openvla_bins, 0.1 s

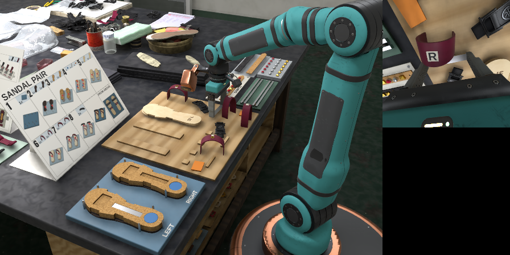R 99 -74 1512, 1 83 55, -48 49 -73, 87. Camera 805, -1 -83 -55

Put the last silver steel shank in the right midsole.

124 126 116 128 121 123 191
